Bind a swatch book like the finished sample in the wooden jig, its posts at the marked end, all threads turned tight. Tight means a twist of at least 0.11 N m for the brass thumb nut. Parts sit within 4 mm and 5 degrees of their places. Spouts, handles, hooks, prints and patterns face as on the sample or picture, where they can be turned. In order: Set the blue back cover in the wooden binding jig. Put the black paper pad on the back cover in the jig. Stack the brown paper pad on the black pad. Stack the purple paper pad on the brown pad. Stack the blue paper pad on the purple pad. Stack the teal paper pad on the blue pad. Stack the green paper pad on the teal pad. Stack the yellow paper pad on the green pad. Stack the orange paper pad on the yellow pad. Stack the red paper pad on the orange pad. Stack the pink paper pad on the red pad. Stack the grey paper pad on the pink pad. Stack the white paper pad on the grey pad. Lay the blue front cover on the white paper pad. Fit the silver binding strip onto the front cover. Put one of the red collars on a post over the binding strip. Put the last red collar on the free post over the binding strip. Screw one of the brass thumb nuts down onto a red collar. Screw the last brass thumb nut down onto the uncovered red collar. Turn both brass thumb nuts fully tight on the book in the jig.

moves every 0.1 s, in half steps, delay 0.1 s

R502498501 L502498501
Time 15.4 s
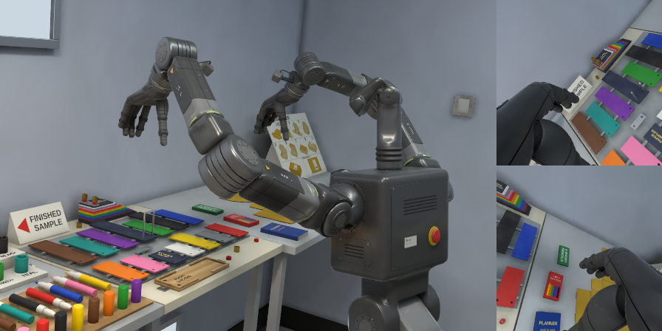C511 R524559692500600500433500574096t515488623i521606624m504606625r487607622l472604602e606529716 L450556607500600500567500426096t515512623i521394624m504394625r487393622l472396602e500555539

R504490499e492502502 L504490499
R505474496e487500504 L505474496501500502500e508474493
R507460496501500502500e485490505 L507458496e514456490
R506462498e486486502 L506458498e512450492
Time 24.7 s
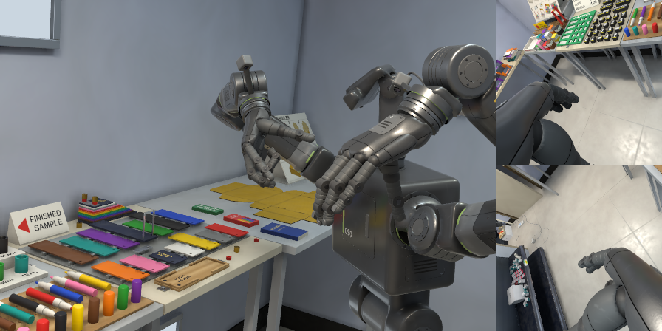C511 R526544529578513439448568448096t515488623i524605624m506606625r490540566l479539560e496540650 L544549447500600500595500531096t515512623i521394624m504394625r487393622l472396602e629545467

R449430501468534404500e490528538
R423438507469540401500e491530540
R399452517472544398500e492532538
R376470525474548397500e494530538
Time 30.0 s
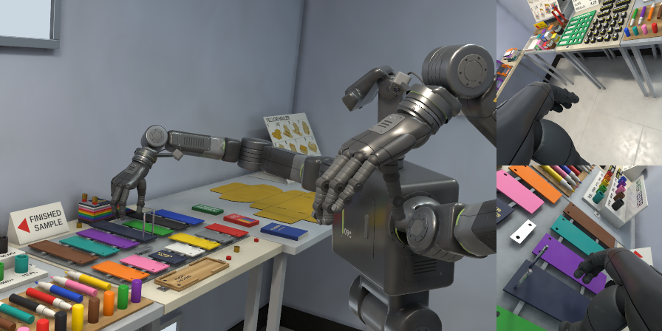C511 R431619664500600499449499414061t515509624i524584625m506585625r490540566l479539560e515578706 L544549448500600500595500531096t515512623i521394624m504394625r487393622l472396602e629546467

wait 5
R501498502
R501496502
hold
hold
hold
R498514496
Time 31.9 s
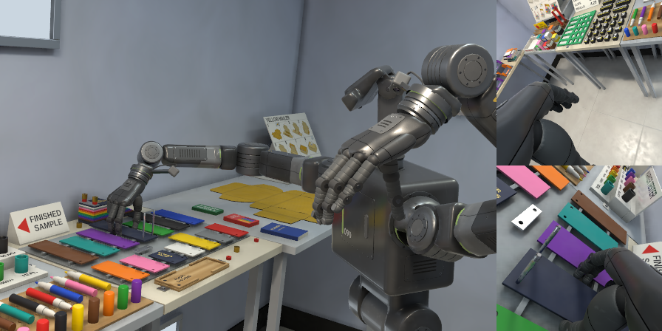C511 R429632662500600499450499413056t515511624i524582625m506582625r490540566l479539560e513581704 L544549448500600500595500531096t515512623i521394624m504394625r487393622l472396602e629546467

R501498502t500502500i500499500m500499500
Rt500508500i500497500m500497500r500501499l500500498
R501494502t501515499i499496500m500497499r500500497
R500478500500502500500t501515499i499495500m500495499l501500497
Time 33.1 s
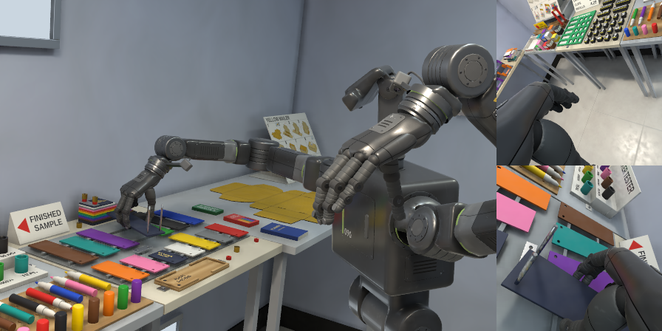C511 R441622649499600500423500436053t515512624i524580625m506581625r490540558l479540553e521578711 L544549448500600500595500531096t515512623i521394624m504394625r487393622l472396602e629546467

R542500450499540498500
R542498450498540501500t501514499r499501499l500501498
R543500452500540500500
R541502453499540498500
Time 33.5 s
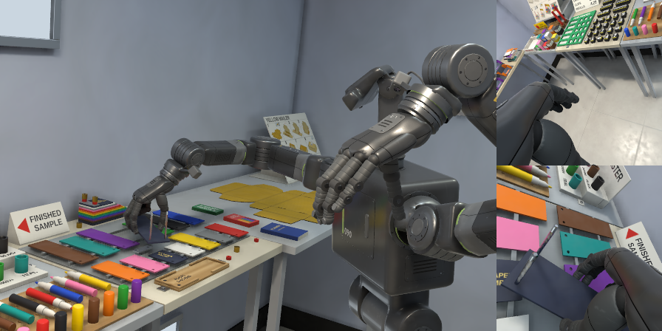C511 R449622639499600500408499460053t515512624i524580625m506581625r490541557l478541552e520577710 L544549448500600500595500531096t515512623i521394624m504394625r487393622l472396602e629546467

R539500452499540498500r500501499
R539500452500540500500
R539500452500540500500
R541500453500540500500
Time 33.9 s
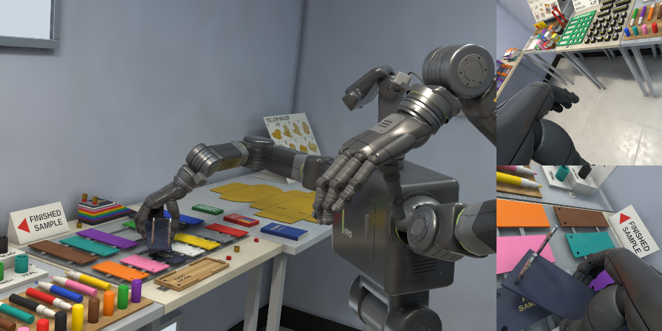C511 R457623629499600500401499487053t515512624i524580625m506581625r490542556l478542551e513576704 L544549448500600500595500531096t515512623i521394624m504394625r487393622l472396602e629546467

R541500453500540500500
R542500450500540500500e445492438
R545500447499540498500e442490424
R547500446499540498500e443492412
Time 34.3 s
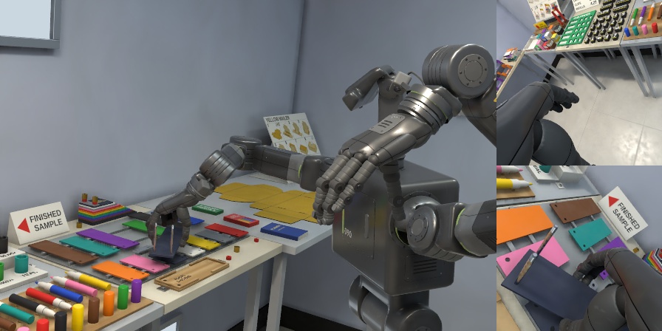C511 R466623619499600500401499515053t515512624i524580625m506581625r490542556l478542551e502575692 L544549448500600500595500531096t515512623i521394624m504394625r487393622l472396602e629545467

R551502441499540498500e445482407
R555504435500540500500e448462394
R555508435500536500500e458450383
R540520454500526500500e474458415
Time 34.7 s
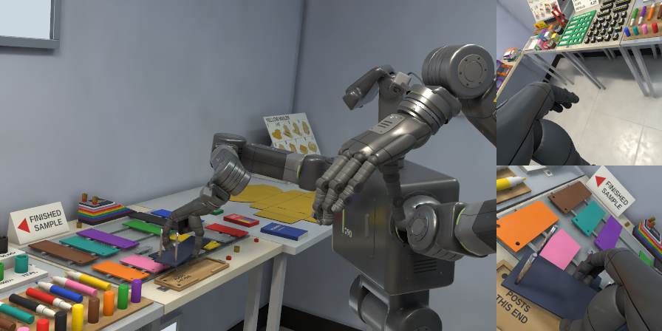C511 R476624606499600500409500541053t515512624i524580625m506581625r490542556l478542551e491569671 L544549447500600500595500531096t515512623i521394624m504394625r487393622l472396602e629545467

R521530479500514500500e488478453
R507524496499506498500e497490479
Re499498494
hold
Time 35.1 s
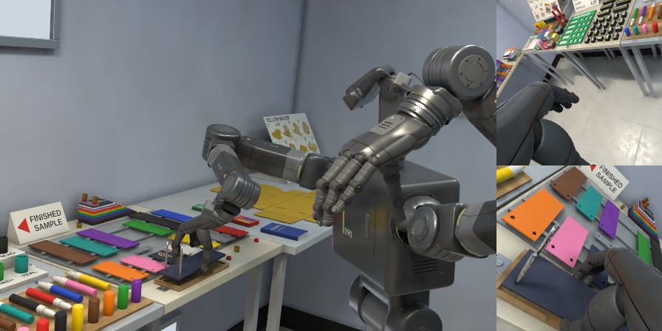C511 R480629601500600500413500550053t515512624i524580625m506581625r490542556l478542551e490566665 L544549447500600500595500531096t515512623i521394624m504394625r487393622l472396602e629545467

R503498501500500500500
hold
hold
R501502502
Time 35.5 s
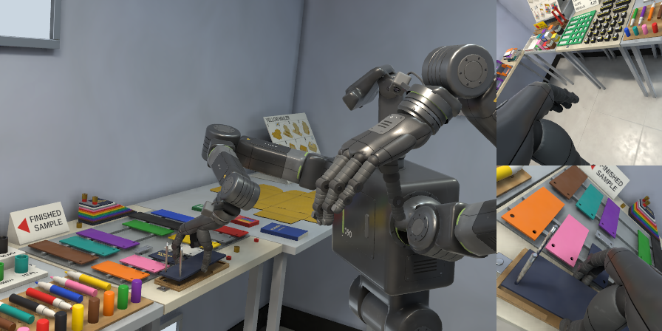C511 R481629601500600500413500550053t515512624i524580625m506581625r490542556l478542551e490566665 L544549447500600500595500531096t515512623i521394624m504394625r487393622l472396602e629545467

R502508504500502500500e500492496
R502510504e501484488
R501508502502500499500e501480488
R500506500e501484488
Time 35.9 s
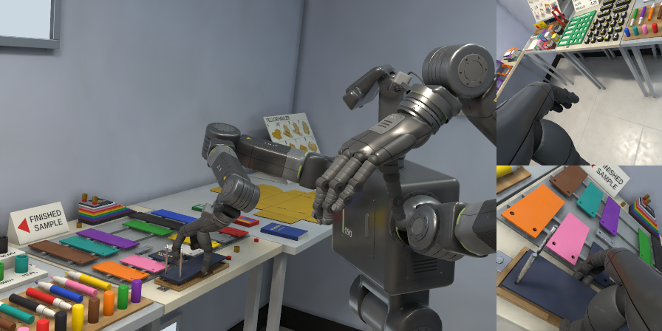C511 R481631602500600501414500551053t515512624i524580625m506581625r490542556l478542551e490564663 L544549447500600500595500531096t515512623i521394624m504394625r487393622l472396602e629545467

R500502500502500499500e500486491
R500502500e500488491
R499500498e501486488
Re501490493
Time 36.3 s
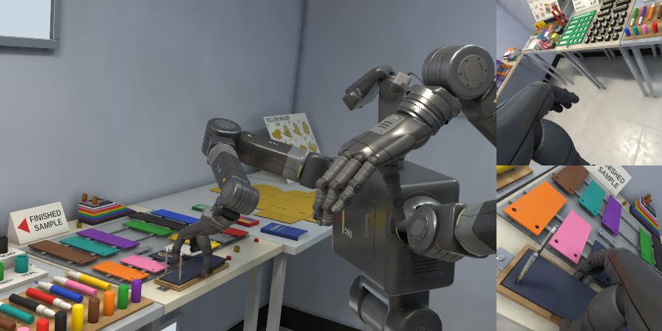C511 R481632601501600502414500550053t515512624i524580625m506581625r490542556l478542551e490561661 L544549447500600500595500531096t515512623i521394624m504394625r487393622l472396602e629545467

hold
hold
Rt501507500i499496500m500497500
Rt500499500i500500501m500499500
Ri500501500m500501500
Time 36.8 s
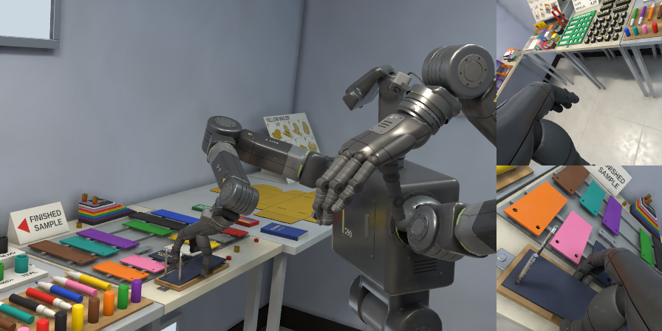C511 R481632601501600502414499550055t515511625i524581626m506581625r490542556l478542551e490561661 L544549447500600500595500531096t515512623i521394624m504394625r487393622l472396602e629545467

Rt500499500i500502500m500502500
Rt500498500m500502500
Rt500497500i500503500m500503500
Rt500498500m500502500r500499502l500499502
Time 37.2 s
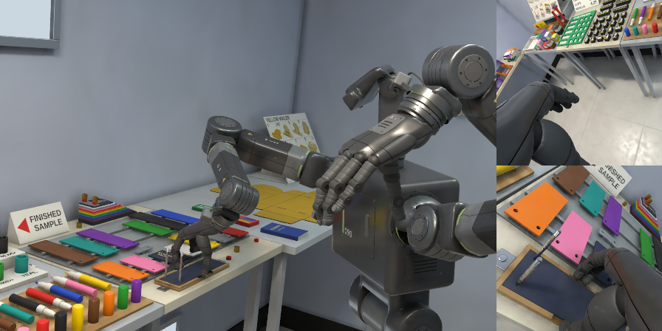C511 R481632601500600502414499550060t515509624i524584626m506584625r490542556l478542551e490561661 L544549447500600500595500531096t515512623i521394624m504394625r487393622l472396602e629545467

Rr500499504l500499503
Rl501497504
Rr500499506l501499505
hold
Rt500501500r500499504l500500503
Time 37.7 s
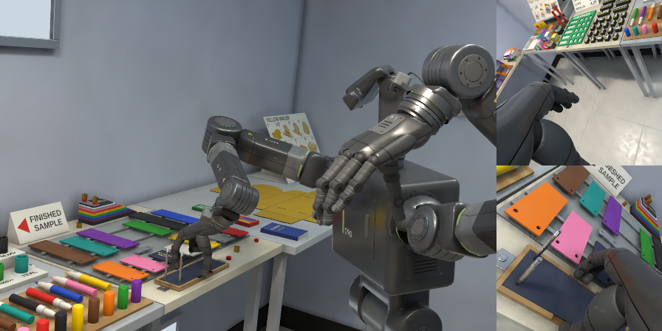C511 R481632601501600502414499550062t515508624i524585626m506585625r490540562l479539556e490561661 L544549447500600500595500531096t515512623i521394624m504394625r487393622l472396602e629545467

Rr500500502
Rr500500502l500500502
hold
R500500504
Rl501500501
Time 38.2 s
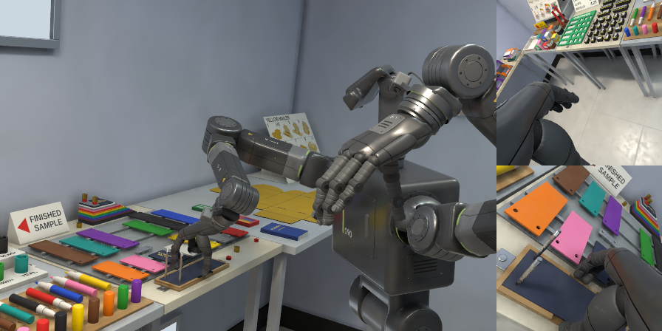C511 R481632601500600502414499550061t515509624i524585626m506585625r490540566l478540559e490561661 L544549447500600500595500531096t515512623i521394624m504394625r487393622l472396602e629545467

hold
hold
R499478503500498500500
R497458508500494500500
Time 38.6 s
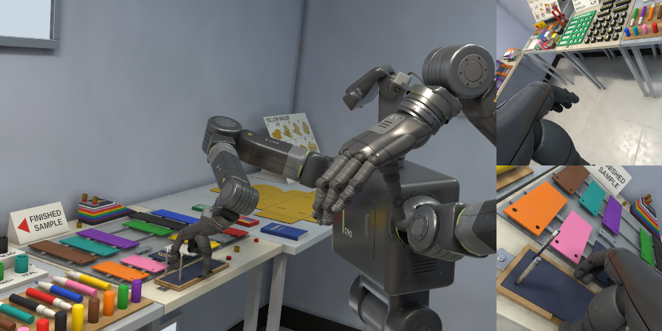C511 R481631601501600502413499550061t515509624i524585626m506585625r490540566l479539560e490560662 L544549447500600500595500531096t515512623i521394624m504394625r487393622l472396602e629545467

R489452537498482501500
R482464567500470500500e539486601
R473478589500464500500e555498629
R472492592500460500500e566516634
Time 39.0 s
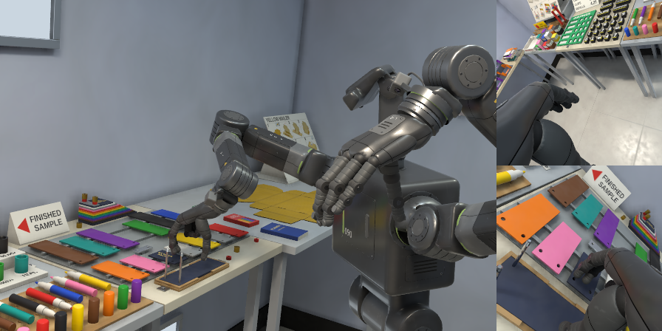C511 R477623612500600502406499534061t515509624i524585626m506585625r490540566l479539560e497557680 L544549447500600500595500531096t515512623i521394624m504394625r487393622l472396602e629545467

R473500589498460501500e576534627
R474502582498460501500e584536615
R475502579500460500500e588542601
R475500577500460500500
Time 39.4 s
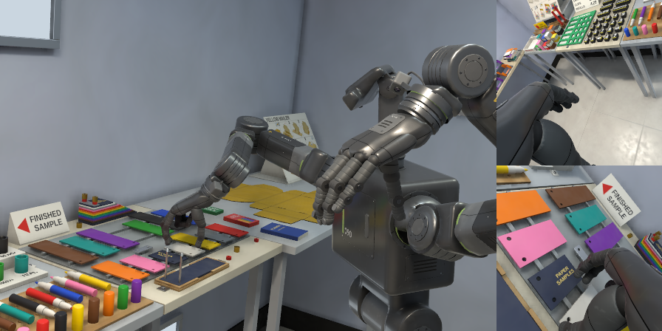C511 R471624629500600501400500506061t515509624i524585626m506585625r490540566l479539560e514565704 L544549447500600500595500531096t515512623i521394624m504394625r487393622l472396602e629545467

R476502574500460500500
R476502572500460500500
R476500572500460500500
R476500570500460500500
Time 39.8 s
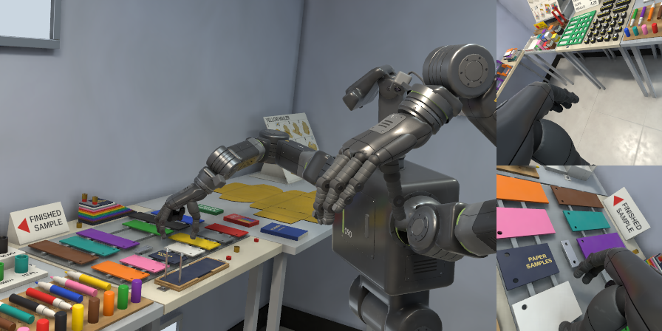C511 R467624644500600501402500479061t515509624i524585626m506585625r490540566l479539560e531574717 L544549448500600500595500531096t515512623i521394624m504394625r487393622l472396602e629546467

R476502570500460500500
R476502572500460500500
R476502572500460500500
R475502575500460500500
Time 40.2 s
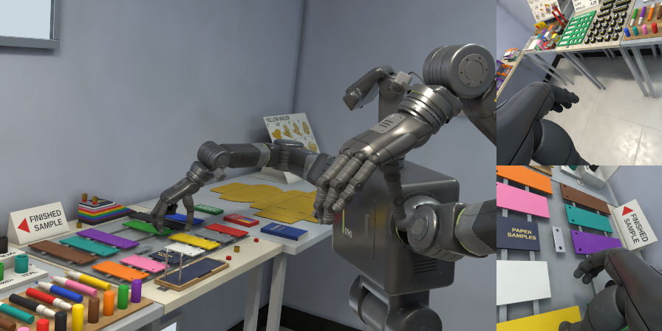C511 R462624658500600500412500453061t515509624i524585626m506585625r490540566l479539560e541580722 L544549448500600500595500531096t515512623i521394624m504394625r487393622l472396602e629546467

R473502576500458500500
R474502578501458502500
R472502583501460502500
R472502588500460500500
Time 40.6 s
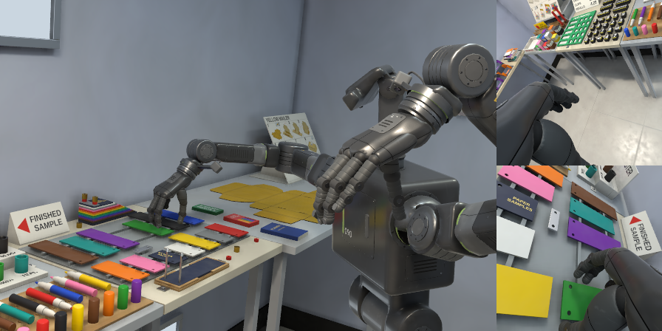C511 R457625674500600500428500430061t515509624i524585626m506585625r490540566l479539560e543581722 L544549448500600500595500531096t515512623i521394624m504394625r487393622l472396602e629546467

R468502594500460500500
R466502595500464500500
R472502579500474500500
R480500554501482502500
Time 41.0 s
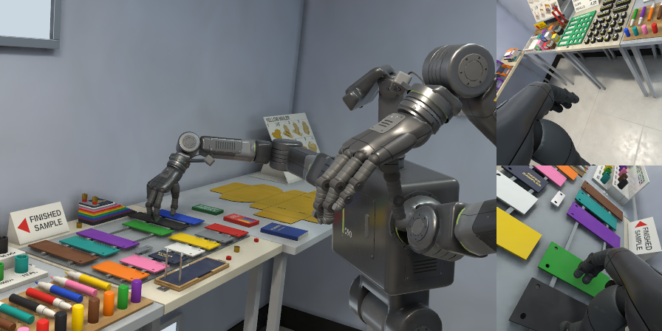C511 R450626692500600499447499415061t515509624i524585626m506585625r490540566l479539560e537578720 L544549448500600500595500531096t515512623i521394624m504394625r487393622l472396602e629546467

R491498527
hold
R500498500
hold
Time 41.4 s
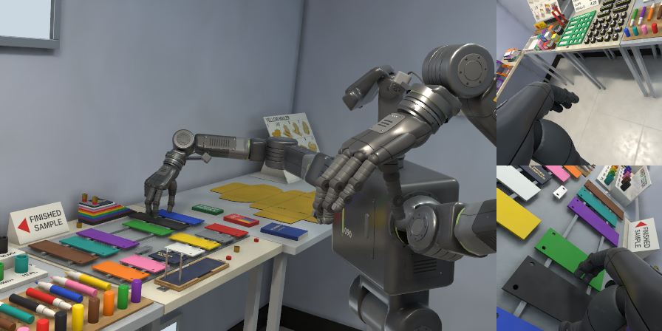C511 R449626696499600500450499413061t515509624i524585626m506585625r490540566l479539560e535577719 L544549448500600500595500531096t515512623i521394624m504394625r487393622l472396602e629546467

hold
hold
hold
R499500498
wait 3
R499510498
R501522497
R501530497499498498500
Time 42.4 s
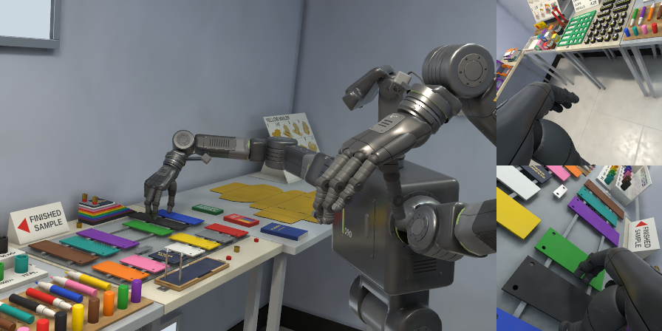C511 R449627696499600500450499414061t515509624i524585626m506585625r490540566l479539560e535577719 L544549448500600500595500531096t515512623i521394624m504394625r487393622l472396602e629546467

R501528497t500502500i500498500m500497500
R497516499t500505500i500496500m500495500
Rm500495500
Rt500504500i500495500m500495500
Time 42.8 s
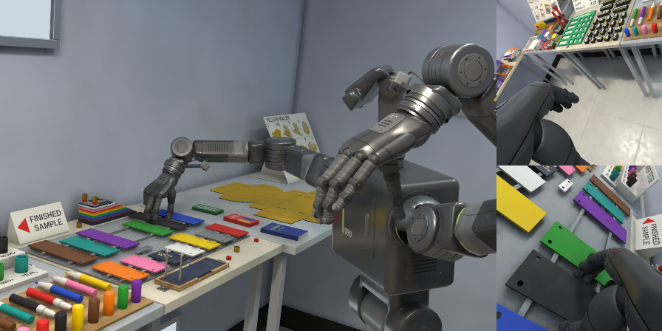C511 R449632695500600499451499413056t515511625i524582626m506582625r490540566l479539560e534577719 L544549448500600500595500531096t515512623i521394624m504394625r487393622l472396602e629546467

Rt500499500i500499500m500501500
Rt500505500i500499500m500498500l500500499
R500496500t501511499i499497499m500496499r500500497l500500497
R500476500500502500500t501515498i499495499m500493498
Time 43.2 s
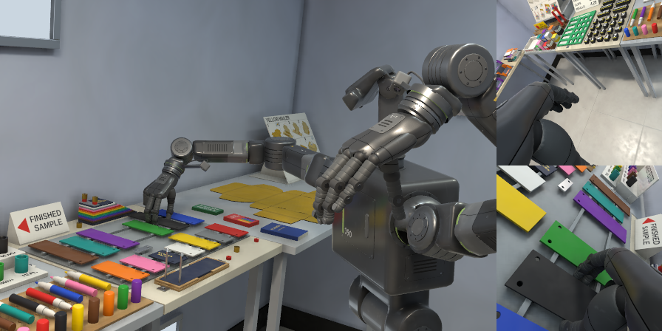C511 R449632695500600499451499413056t515511625i524581626m506581626r490540566l479539559e534577719 L544549448500600500595500531096t515512623i521394624m504394625r487393622l472396602e629546467

R500452500500506500500i499494499r500500497
R501420497500516500500i500492500m500492499r500500497l501500498
R503402492500526500500l501501498
R508404476500534500500t500513499r500500497l501501498
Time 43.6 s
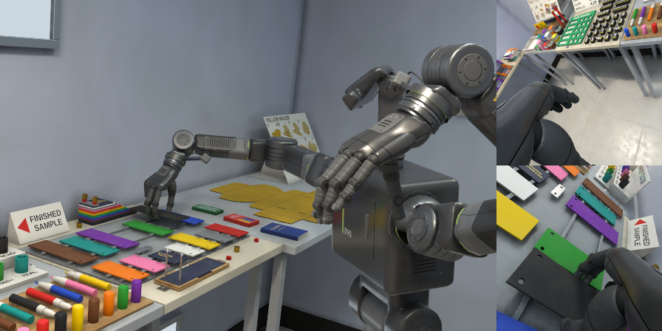C511 R449621695500600499444499417053t515512624i524581625m507581625r490540562l479540556e537577720 L544549448500600500595500531096t515512623i521394624m504394625r487393622l472396602e629546467

R515424459502538499500i499494499r500500497l500500498
R521452438502540499500
R527474424500542500500t501514499r500501497l500500498
R530490416498542501500
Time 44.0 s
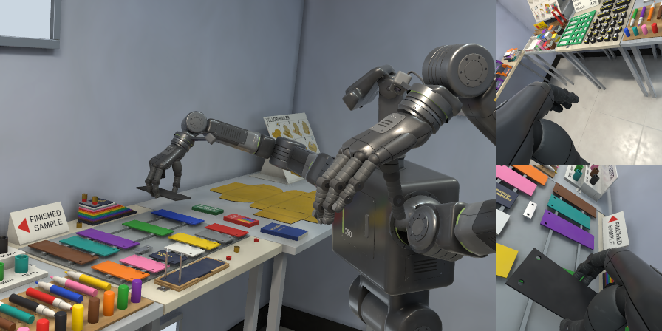C511 R452608686500600500424500435053t515512624i524580625m507580626r490540559l479540554e542579722 L544549448500600500595500531096t515512623i521394624m504394625r487393622l472396602e629545467

R532496415498542501500
R530500416499540498500r499501499l500501499
R528500417499540498500
R530500416499542498500
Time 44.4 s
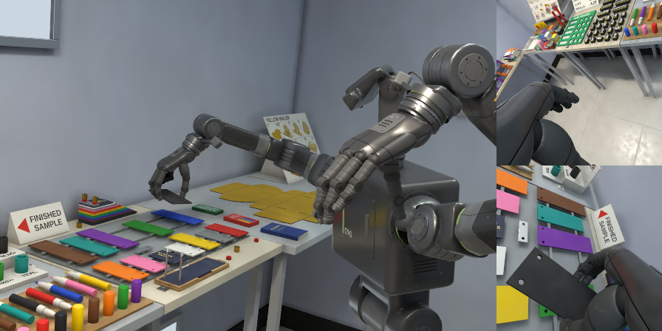C511 R459607669499600500409500459053t515512624i524581625m507580626r490541557l479541552e542579722 L544549448500600500595500531096t515512623i521394624m504394625r487393622l472396602e629545467

R529498419500542500500r500501499l500501499
R529498419498542501500
R529500419497542499500e441466471 Le500500500
R530500416499542498500
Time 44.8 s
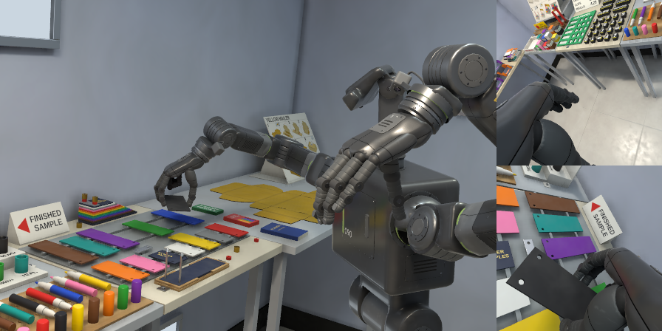C511 R465607653499600500401499486053t515512624i524581625m507580626r490542556l478542551e533574718 L544549448500600500595500531096t515512623i521394624m504394625r487393622l472396602e629545467

R530498416500542500500
R531502413499540498500
R532504411499540498500
R534508405499540498500e405442398
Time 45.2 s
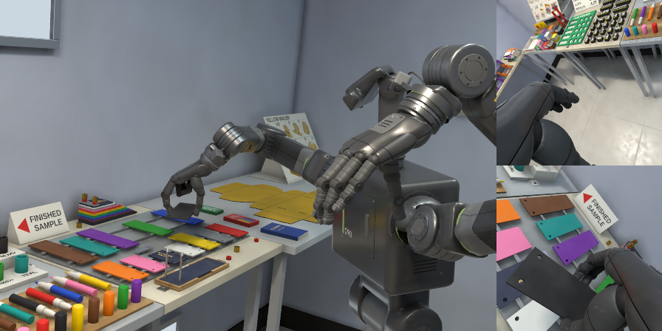C511 R471607635500600500401500515053t515512624i524581625m507580626r490542556l478542551e516564705 L544549448500600500595500531096t515512623i521394624m504394625r487393622l472396602e629545467

R535512400500540500500
R538516396500538500500
R538518401500534500500e434446361
R532514420499526498500e462440383
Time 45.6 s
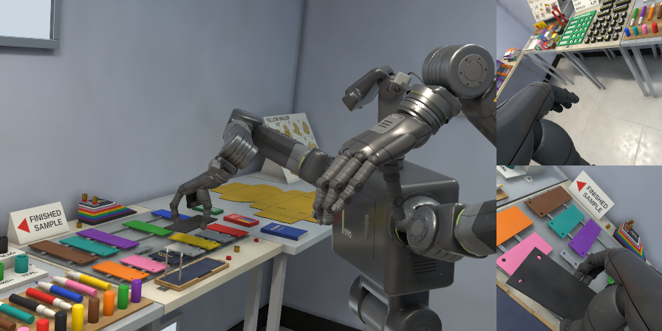C511 R479610615500600501409500541053t515512624i524581625m507580626r490542556l478542551e499554680 L544549447500600500595500531096t515512623i521394624m504394625r487393622l472396602e629546467

R522508445498516501500e484450414
R511504472497508499500e495474458
hold
hold
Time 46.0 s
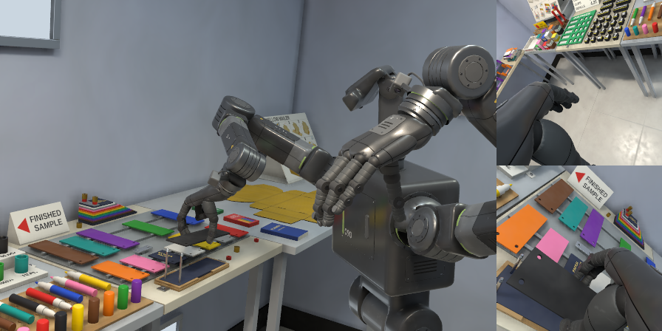C511 R482612604500600500413500550053t515512624i524581625m507580626r490542556l478542551e496547668 L544549447500600500595500531096t515512623i521394624m504394625r487393622l472396602e629545467

hold
hold
hold
hold
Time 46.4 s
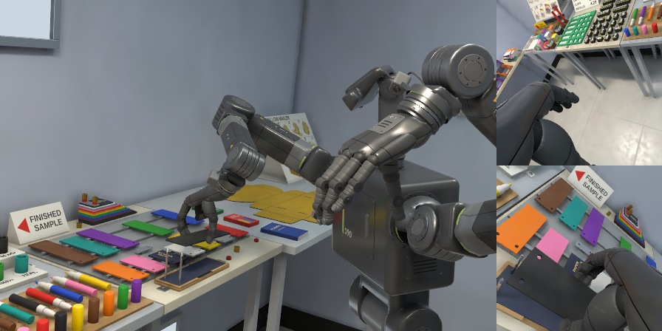C511 R482612605500600500413500550053t515512624i524581625m507580626r490542556l478542551e496547668 L544549447500600500595500531096t515512623i521394624m504394625r487393622l472396602e629545467

hold
R500498504
hold
R501498502501500502500t500514499i500494500m499492498r500501500
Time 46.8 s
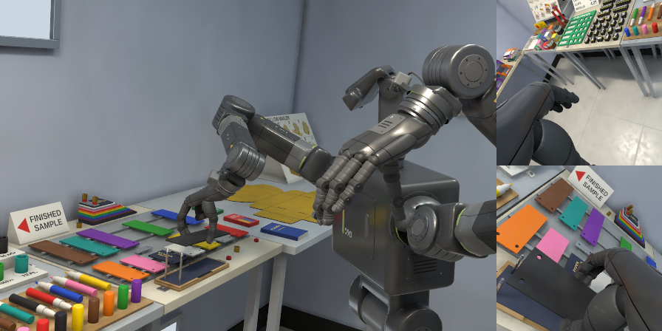C511 R482612605500600500413500550053t515512624i524581625m507580626r490542556l478542551e497547669 L544549447500600500595500531096t515512623i521394624m504394625r487393622l472396602e629545467

R501498502
hold
R498498496502500499500
R494500487504500496500e497490479
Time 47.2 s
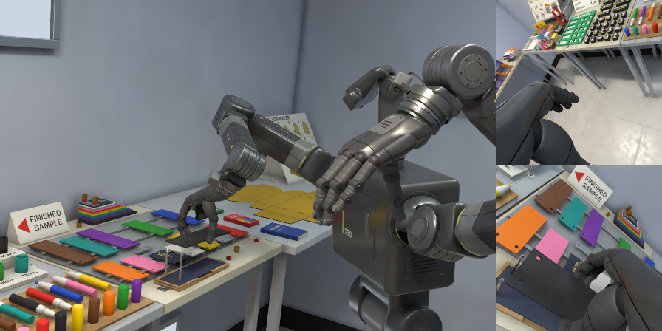C511 R482612604500600501413499550053t515512625i524580625m506580625r490543556l478542551e496547668 L544549447500600500595500531096t515512623i521394624m504394625r487393622l472396602e629545467

R492502479506498495500e497482468
R491504478507498496500e498480461
R492504484505498497500e498488470
R495502494e500494482
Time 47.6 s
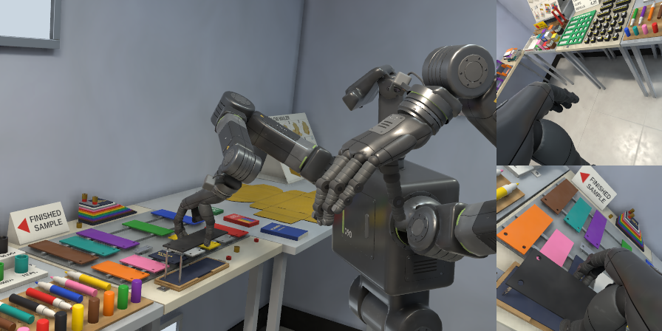C511 R481613600503600505413500549053t515512625i524580625m506580625r490543556l478542551e496544661 L544549447500600500595500531096t515512623i521394624m504394625r487393622l472396602e629545467

R498502501
R502504504500500500500
R502506504
R501508502
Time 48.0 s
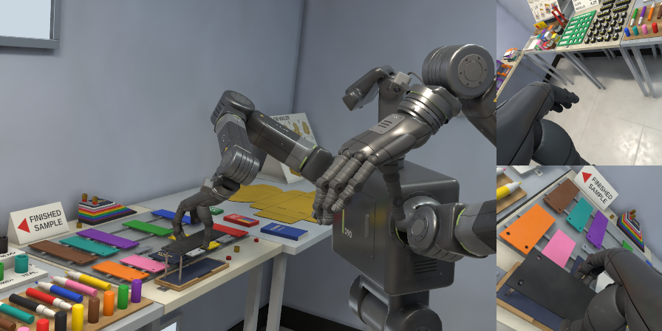C511 R480614600503600506413500549053t515512625i524580625m506580625r490543556l478542551e496544660 L544549447500600500595500531096t515512623i521394624m504394625r487393622l472396602e629545467

hold
R501502502
hold
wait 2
R501514502
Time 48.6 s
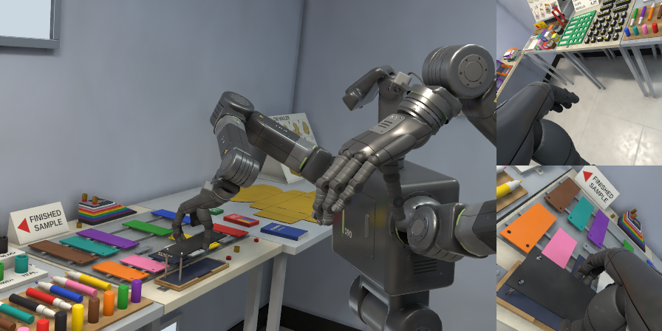C511 R480615600503600506413500549053t515512625i524580625m506580625r490543556l478542551e495544660 L544549447500600500595500531096t515512623i521394624m504394625r487393622l472396602e629545467

R499532503498500501500
R500546504496500502500
R500550504
R501550502496500502500
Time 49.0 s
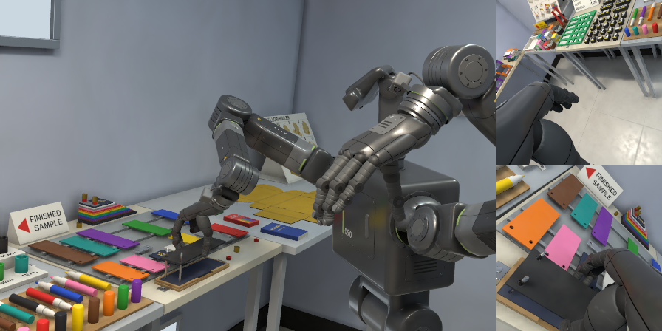C511 R480622600502600505413500549053t515512625i524580625m506580625r490543556l478542551e493549660 L544549447500600500595500531096t515512623i521394624m504394625r487393622l472396602e629545467

R501546502t500511499i500496500m500495499
R501532502t500504500i500499500m500498500
R501518502498500501500t500499500i500501500m500501500
R501510502t500498500i500501500m500501500e500496496
